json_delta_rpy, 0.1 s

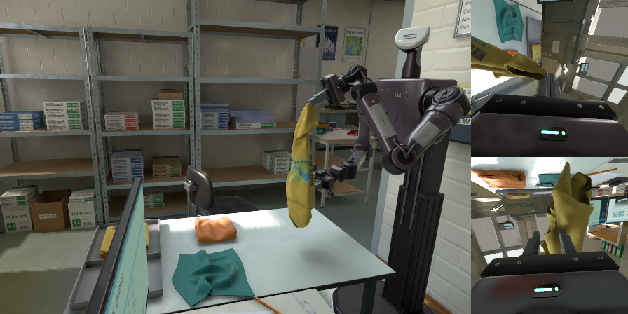R 514 -11 225, 95 27 -18, -27 96 0, 40. L 549 52 597, 88 0 -47, 47 0 88, 0. Base. Camera 1134 1093 662, -26 -94 -24, -97 26 2

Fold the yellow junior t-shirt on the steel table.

{"right": {"position": {"x": 4.6, "y": 2.0, "z": -0.5}}, "left": {"grip": 0.01}}
